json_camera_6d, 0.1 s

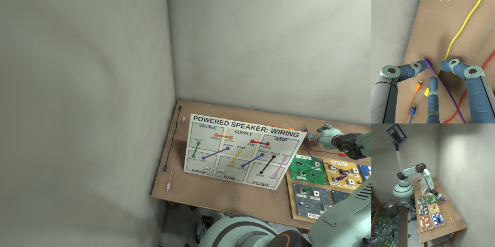R 665 59 791, 22 -10 97, -27 95 16, 27, tips 0 -21 146, 18 11 146, -19 11 146. Base. Camera 754, 0 -54 -84
{"arm": {"position": [0.665, 0.059, 0.791], "rotation": [0.936, 0.300, -0.185, -0.273, 0.949, 0.157], "gripper": 0.027, "thumb": [0.000, -0.021, 0.146], "index": [0.018, 0.011, 0.146], "middle": [-0.019, 0.011, 0.146]}, "base": [0.000, 0.000, 0.000]}

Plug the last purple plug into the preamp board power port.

{"arm": {"position": [0.640, 0.060, 0.801], "rotation": [0.916, 0.341, -0.212, -0.311, 0.936, 0.165], "gripper": 0.027, "thumb": [0.000, -0.021, 0.146], "index": [0.019, 0.011, 0.146], "middle": [-0.019, 0.011, 0.146]}, "base": [0.000, 0.000, 0.000]}
